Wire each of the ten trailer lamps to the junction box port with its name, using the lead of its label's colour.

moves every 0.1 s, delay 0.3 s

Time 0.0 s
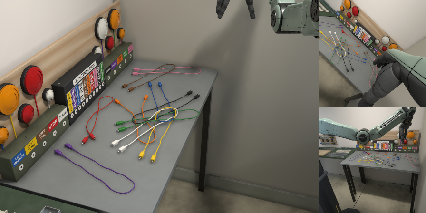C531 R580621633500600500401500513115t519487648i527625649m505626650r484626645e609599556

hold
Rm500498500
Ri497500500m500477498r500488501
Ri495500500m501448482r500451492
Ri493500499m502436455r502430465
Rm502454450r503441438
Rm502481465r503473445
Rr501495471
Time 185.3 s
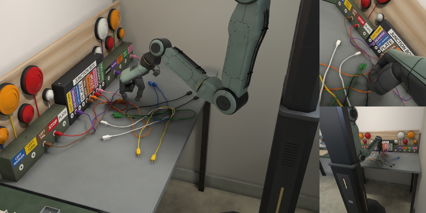C531 R469694585500600509400500501011t519535648i521577650m508553589r487548580e562662530

R503504517503483501500
R502504517503483501500
R503504516503485500500
R502503514502487500500
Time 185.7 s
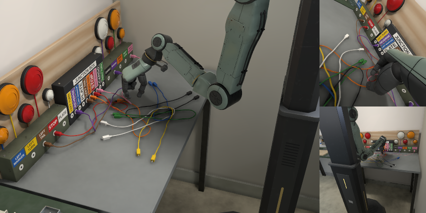C531 R470695593496599513403500475011t519535648i521577650m508553589r487548580e557661536

R501502510501491501500
R501502505501494500500
R501501502
hold
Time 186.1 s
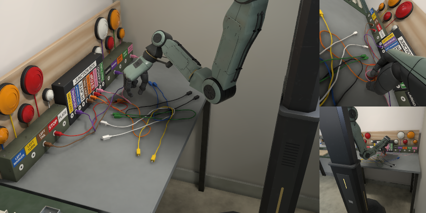C531 R471696599492599515411500454011t519535648i521577650m508553589r487548580e553660543

hold
R499504499499500500500t500501500
R498510497499499500500t500505500i500496500
R497516495498498499500
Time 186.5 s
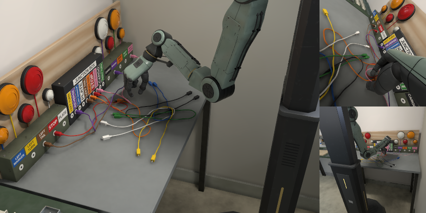C531 R471697600492598515413500451011t519535648i521577650m508553589r487548580e552659545

R496521495498498499500t500504500i500496500
R497520497499498499500t500501500i500499500
R499516498t501505499i501495499m500500498r500500498
R500511499t500499500i500501500m499500500r499500500
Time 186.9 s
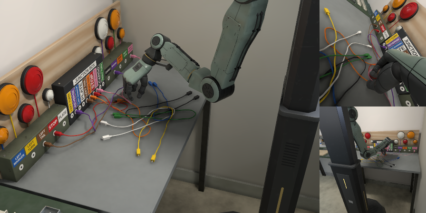C531 R470702599492599513414500449005t519539648i521574650m508553589r487548580e552659545

R500507499t500503499i500496499m499500500r500500499
Rt500499501i500501501m500500501r500500501
Rt500502500i500499500
R500500500t501506499i501495499m500500497r500500497
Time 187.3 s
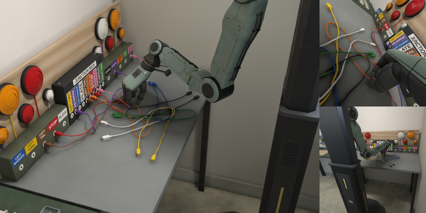C531 R470709598493599512415500448002t520541648i521572650m508553589r486548579e551659545

Rt500501500i500498500m500500501r500500501
Rt499503501i500498501m500500501r500500501
Rt499501501i500499501
Rt500504500i501496500
Rt500505500i501495500
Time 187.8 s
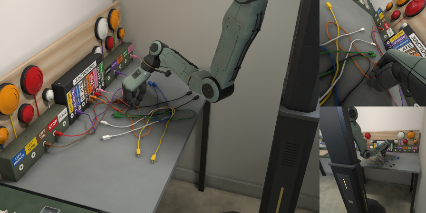C531 R470709598493599512415500448000t520545648i522568649m508553588r487548578e551659545

Rt500505500i500495500
R500501500t500504500i500495499
Rt500506500i501494499
Rt501505498
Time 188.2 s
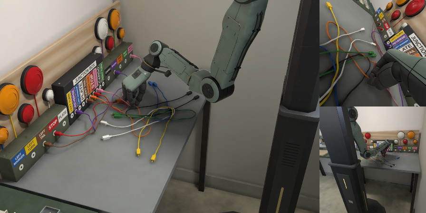C531 R470709598493599512415500448000t520548649i522565650m508553589r486548580e551659545

R501500500t501510496i502491497m500500497r500500497
R502500499499501500500t501514494i502485495m500500496r500500496
R505500498t502515495
R509500497499502499500t502514495m500500496r500500497
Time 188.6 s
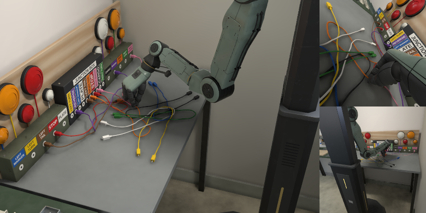C531 R470709598493599512415500448000t519550650i522564651m508553589r486548580e551659545

R512500497499504499500t502515495i502485495m500500496r500500497
R514499497498506499500t502514496i502488496m500500496r500500497
R516500498498507499500t502510497i501492497m500500496r500501497
R515500501498510499500t502509498i501493498m500500496r500501497
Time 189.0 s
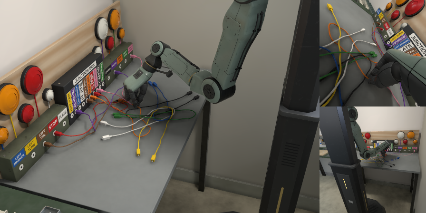C531 R472709597493599511414500450000t518549649i522562650m508553585r487548575e553660544

R515500502498514499500m500501497r500501497
R515500504499516499500t502511497i501492498r500501498
R514500505499516499500r500501499
R511500507499517499500t502511497i502490497r500501499
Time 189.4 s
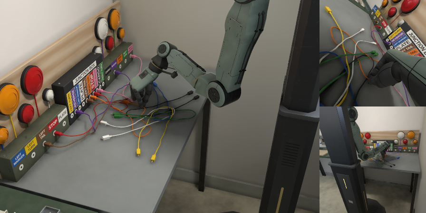C531 R478709596496600509408499460000t518549650i522562650m508553579r486549571e557661539

R508500508499517500500t502510497i502491497m500500499r500501499
R505500509500517500500t502511497i502489497
R503500510500517500500t502508497i501491497
R502500509500517500500m500500501
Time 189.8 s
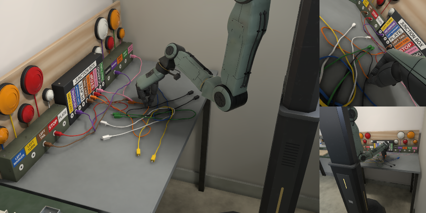C531 R484709598499600507401500484000t518550649i522563651m508554578r486551569e562662533

R502500509501518500500t502510497i501491497m500500501
R502500510501518500500t502513496i501490497m500500499
R503500510500517500500t503515495i502489496r500500499
R503500509500517500500t503516495i502488496
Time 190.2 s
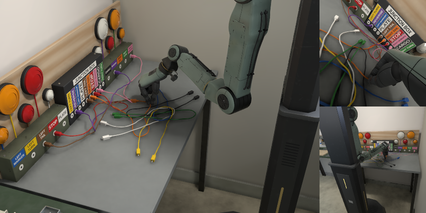C531 R486709602500600506401500511000t518549650i523562650m508554577r486551569e565662530

R502500509501516500500t503517495i502486495
R501500507501511499500i502485495
R501500504500507499500
R500500502t503510496i501492497m500500503r500499502
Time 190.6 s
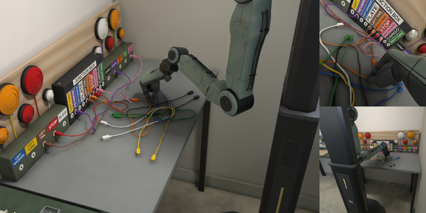C531 R488709606502600506407500537000t518550649i523562650m508554576r486551568e566662527

Rt503497499i500505500m500499508r500498507
R500500500501500500500t502490499i498513501m500499511r500497509
Rt502490499i498515501m500500507r500498508
Ri497518501m500500506r500500506
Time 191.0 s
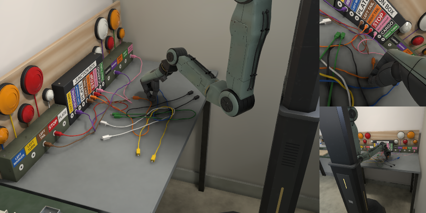C531 R488709608503600505412500548000t517549650i523561650m508554577r486551568e566662527

Ri498512499
Ri499508499
Ri499506499
hold
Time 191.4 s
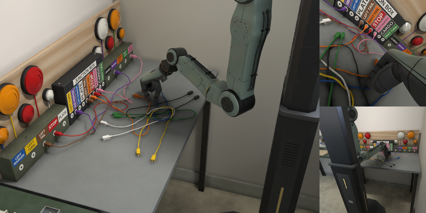C531 R488709608503600506412500548005t519539649i521573650m508553588r487548578e567662526

Ri500502500
Ri500500501
Ri500498501
Ri500498501
